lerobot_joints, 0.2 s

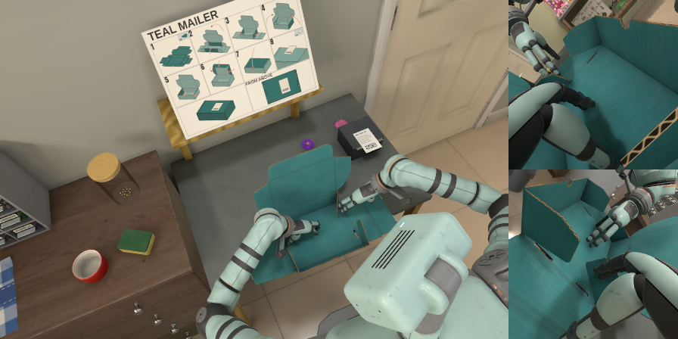R joints 40 54 -31 113 101 -76 -18, 463 -152 806, 14 3 -99, 11 99 5, 81, tips 13 -11 103, 18 89 104, 4 89 106. L joints 48 37 -41 105 96 -83 -9, 445 43 772, 1 -2 -100, -2 100 -2, 81, tips 12 9 104, 17 -84 106, 4 -90 104. Torso joints 179. Base. Camera 41 224 1876, 54 -10 -84, -35 -93 -12
{"right_j1.pos": 40.0, "right_j2.pos": 54.3, "right_j3.pos": -31.2, "right_j4.pos": 113.1, "right_j5.pos": 100.6, "right_j6.pos": -75.9, "right_j7.pos": -17.5, "right_grip.pos": 100, "right_thumb_x.pos": 12.7, "right_thumb_y.pos": -11.0, "right_thumb_z.pos": 103.1, "right_index_x.pos": 18.0, "right_index_y.pos": 89.5, "right_index_z.pos": 104.1, "right_middle_x.pos": 3.7, "right_middle_y.pos": 89.0, "right_middle_z.pos": 105.6, "left_j1.pos": 47.9, "left_j2.pos": 36.8, "left_j3.pos": -41.3, "left_j4.pos": 104.7, "left_j5.pos": 95.9, "left_j6.pos": -82.9, "left_j7.pos": -9.2, "left_grip.pos": 100, "left_thumb_x.pos": 12.4, "left_thumb_y.pos": 9.2, "left_thumb_z.pos": 103.7, "left_index_x.pos": 17.4, "left_index_y.pos": -83.7, "left_index_z.pos": 106.0, "left_middle_x.pos": 3.6, "left_middle_y.pos": -90.4, "left_middle_z.pos": 104.4, "t1.pos": 179.1, "forward.pos": 0.0, "left.pos": 0.0, "turn_left.pos": 0.0}

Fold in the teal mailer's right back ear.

{"right_j1.pos": 41.7, "right_j2.pos": 49.6, "right_j3.pos": -33.8, "right_j4.pos": 112.2, "right_j5.pos": 92.5, "right_j6.pos": -74.3, "right_j7.pos": -15.6, "right_grip.pos": 100, "right_thumb_x.pos": 12.7, "right_thumb_y.pos": -11.0, "right_thumb_z.pos": 103.4, "right_index_x.pos": 17.6, "right_index_y.pos": 89.6, "right_index_z.pos": 104.6, "right_middle_x.pos": 3.9, "right_middle_y.pos": 89.8, "right_middle_z.pos": 105.4, "left_j1.pos": 47.8, "left_j2.pos": 36.5, "left_j3.pos": -41.7, "left_j4.pos": 103.8, "left_j5.pos": 95.6, "left_j6.pos": -83.0, "left_j7.pos": -9.6, "left_grip.pos": 100, "left_thumb_x.pos": 12.6, "left_thumb_y.pos": 10.0, "left_thumb_z.pos": 103.6, "left_index_x.pos": 17.5, "left_index_y.pos": -88.5, "left_index_z.pos": 104.3, "left_middle_x.pos": 3.7, "left_middle_y.pos": -89.0, "left_middle_z.pos": 105.4, "t1.pos": 178.4, "forward.pos": -0.1, "left.pos": 0.2, "turn_left.pos": 0.0}
